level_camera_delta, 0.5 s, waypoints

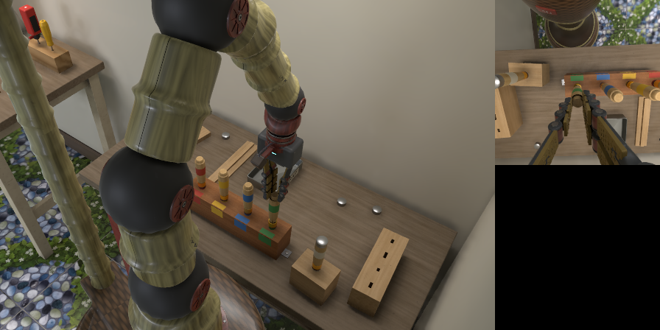R 76 848 735, -1 100 -1, -82 0 58, 18. Camera 1871, 1 72 70, 100 -1 0

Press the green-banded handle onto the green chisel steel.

R498526498501500499482
